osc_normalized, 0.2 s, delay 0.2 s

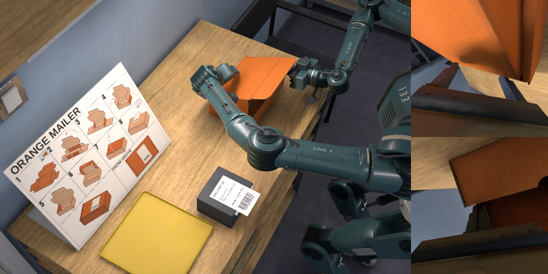R 499 -111 92, 97 -4 -23, 6 100 7, 2. L 619 24 83, 8 -70 -71, 52 63 -57, 90. Base. Camera 160 909 1143, 30 -51 -81, -86 -51 0

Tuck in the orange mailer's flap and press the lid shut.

[0.000, 0.000, 0.000, 0.000, 0.000, 0.000, 0.75, -0.003, 0.000, -0.002, -0.005, 0.000, 0.005, -0.64, 0.000, 0.000, 0.000]
